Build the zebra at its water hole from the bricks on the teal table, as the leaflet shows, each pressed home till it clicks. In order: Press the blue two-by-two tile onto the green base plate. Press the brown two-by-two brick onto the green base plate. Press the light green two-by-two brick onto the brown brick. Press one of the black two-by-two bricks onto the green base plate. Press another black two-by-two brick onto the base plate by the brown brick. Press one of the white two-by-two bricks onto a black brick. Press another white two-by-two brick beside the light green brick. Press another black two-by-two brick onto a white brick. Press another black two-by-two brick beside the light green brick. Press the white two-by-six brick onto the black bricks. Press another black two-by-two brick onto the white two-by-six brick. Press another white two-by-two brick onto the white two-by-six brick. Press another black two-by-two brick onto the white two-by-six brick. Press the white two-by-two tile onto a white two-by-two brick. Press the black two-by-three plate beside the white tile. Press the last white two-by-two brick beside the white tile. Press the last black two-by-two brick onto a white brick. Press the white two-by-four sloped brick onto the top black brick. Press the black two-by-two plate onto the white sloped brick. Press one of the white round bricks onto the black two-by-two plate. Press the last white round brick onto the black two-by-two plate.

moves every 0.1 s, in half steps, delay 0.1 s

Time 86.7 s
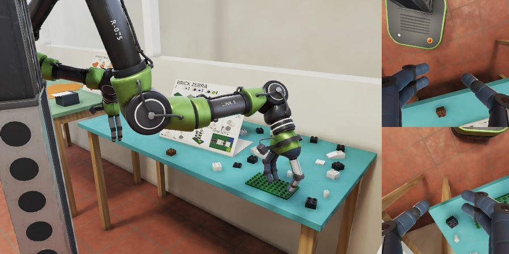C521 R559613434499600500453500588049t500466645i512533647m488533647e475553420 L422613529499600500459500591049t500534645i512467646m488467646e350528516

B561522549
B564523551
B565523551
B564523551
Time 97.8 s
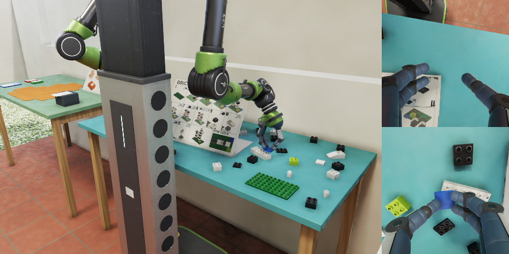C521 R577632538498600502425497566014t500485645i512516647m488516647e512553484 L444613593500600500422500563049t500534645i512467646m488467646e385528547

R500500500
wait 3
R501500502
R501502502
hold
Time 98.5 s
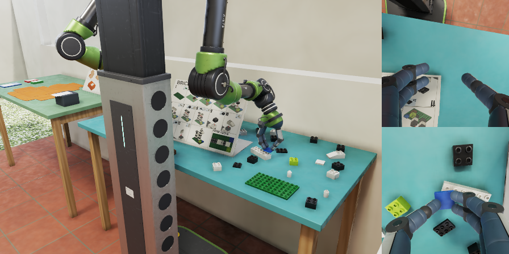C521 R577633538498600502426497567014t500485645i512516647m488516647e513553485 L444613593500600500422500563049t500534645i512467646m488467646e385528547

hold
hold
B499500500
B493498500
B482495500
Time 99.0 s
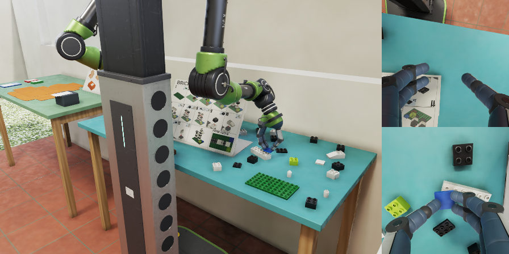C521 R577633538498600502426497567014t500485645i512516647m488516647e513553485 L444613593500600500422500563049t500534645i512467646m488467646e385528547

R498498497 B468491500
B456488501
B446486501
B440484501
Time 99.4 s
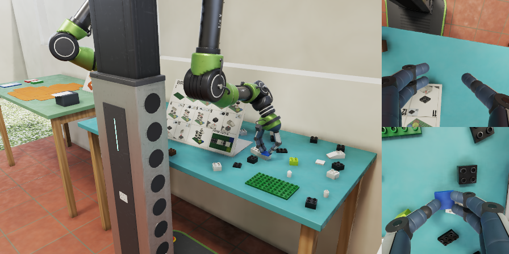C521 R572633528498600501425497567014t500485645i512516647m488516647e507553473 L439613583499600499422500563049t500534645i512467646m488467646e379528536

R499500498502500499500 B438483501
B441484501
B445486500
B453487500
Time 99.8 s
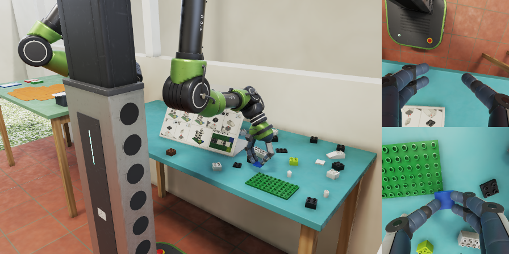C521 R558633504498600502425497566014t500485645i512516647m488516647e494553451 L426613558500600500422500562049t500534645i512467646m488467646e367528512

B463490501
B476493501
B488497500
hold
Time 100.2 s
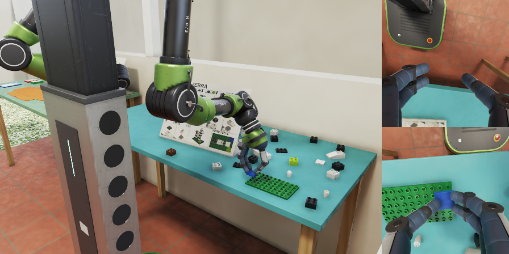C521 R550633489498600503425497566014t500485645i512516647m488516647e487553436 L417613543500600500422500562049t500534645i512467646m488467646e359529497

hold
R502500503
hold
hold
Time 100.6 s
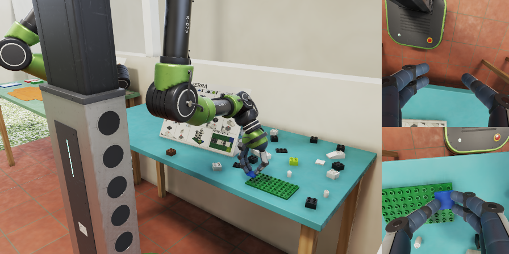C521 R551633490498600502425497566014t500485645i512516647m488516647e486553435 L418613544499600500422500562049t500534645i512467646m488467646e359529497

hold
hold
hold
hold
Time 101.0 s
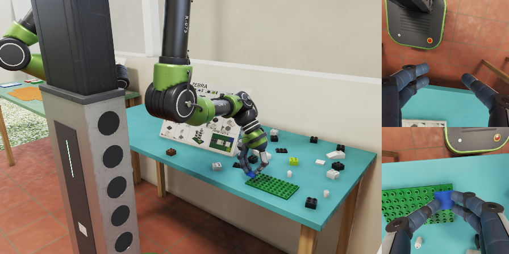C521 R550633489498600502425497566014t500485645i512516647m488516647e486553435 L417613543500600500422500562049t500534645i512467646m488467646e359528497

R498516501
R498530501
R497528499
hold
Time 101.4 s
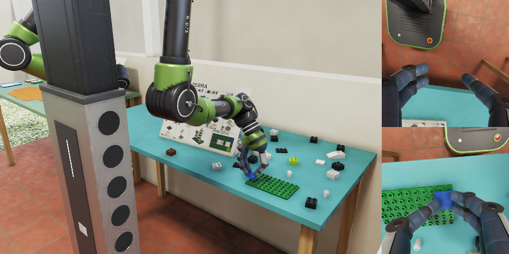C521 R550635489498600502425497566014t500485645i512516647m488516647e487553435 L418613543499600500422500562049t500534645i512467646m488467646e359528497

R500504500
hold
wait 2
R500506500
R499510498
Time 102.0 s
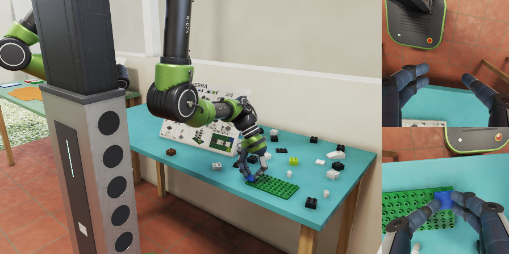C521 R550637489498600502425497566014t500485645i512516647m488516647e487553436 L418613543500600500422500562049t500534645i512467646m488467646e359528497

R499514498
R500514500
R500510500
hold
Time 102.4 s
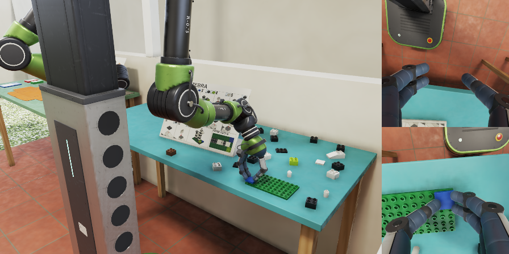C521 R550639489498600502425497566014t500485645i512516647m488516647e487553436 L418613543500600500422500562049t500534645i512467646m488467646e359528497

hold
R500506500
R500508500
R500512500
R500514500
R500516500
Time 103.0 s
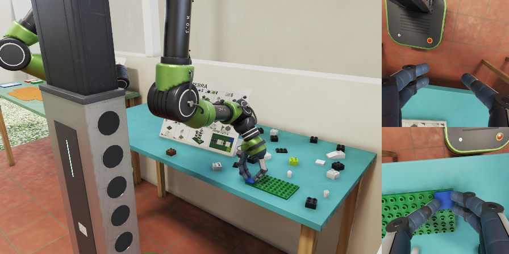C521 R550640489498600502425497566014t500485645i512516647m488516647e488553436 L417613543500600500422500562049t500534645i512467646m488467646e359528497

R500516500
hold
hold
R499510498
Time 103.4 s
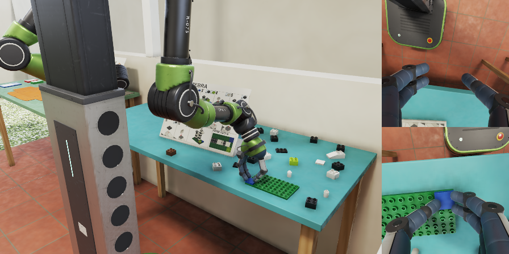C521 R550640489499600502425498566014t500485645i512516647m488516647e488553437 L417613543500600500422500562049t500534645i512467646m488467646e359528497

R499504498
R499502498
hold
hold
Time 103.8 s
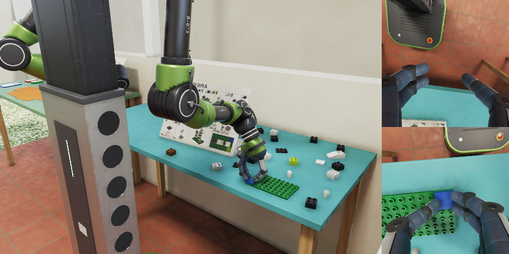C521 R550640489498600502425497566014t500485645i512516647m488516647e488554437 L418613543500600500422500562049t500534645i512467646m488467646e359529497

hold
R500500500t500527484i500478489m500478489
Rt500510494i500493495m500493495
Rt500489500i500510499m500510499
R500496500t500481501i500516500m500516500
R499488498t500478502i500519501m500519501
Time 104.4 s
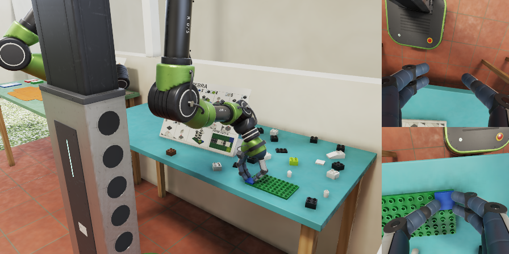C521 R550640489498600502425497566020t500482644i512519646m488519646e488554437 L418613543500600500422500562049t500534645i512467646m488467646e359528497

R499476498t500487501i500511501m500511501
R499462498t500496500i500504500m500504500
R498454504500498500500
R478454518500488500500t500501500
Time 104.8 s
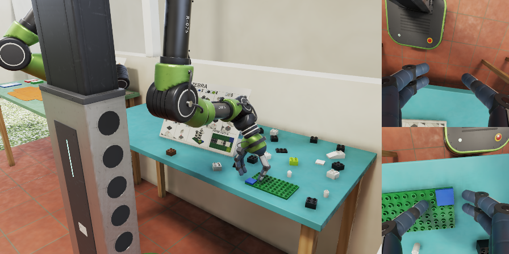C521 R550637489498600502425497566051t500465646i512533647m488533647e487553435 L418613543499600500422500562049t500534645i512467646m488467646e359528497

R457460537500476500500
R435472555500464500500
R422482568500456500500
R418492573500452500500
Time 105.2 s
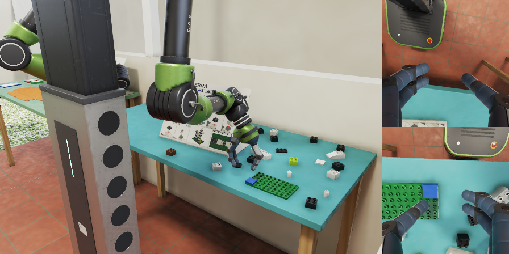C521 R542629495498600502416498555050t500466646i512533647m488533647e487553432 L418613543499600500422500562049t500534645i512467646m488467646e359528497

R415496572500450500500
R419500570500450500500
R420500569501450502500
R422500568501452502500
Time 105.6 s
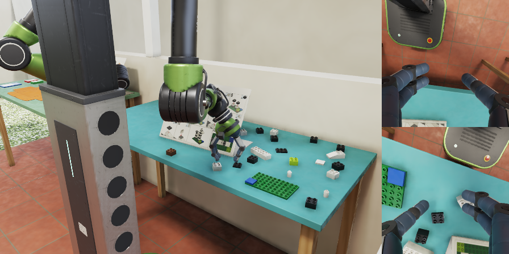C521 R528628507499600501404499528050t500466646i512533647m488533647e494553430 L418613543499600500422500562049t500534645i512467646m488467646e359528497

R424500567501452502500
R424502567500450500500
R424502567500450500500
R424502564500450500500
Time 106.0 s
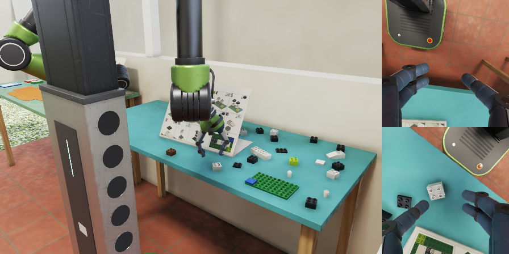C521 R515629519499600500400499500050t500466646i512533647m488533647e498554434 L418613543500600500422500562049t500534645i512467646m488467646e359528497

R424500564501452502500
R424500564501452502500
R424500564501452502500
R423500565500450500500
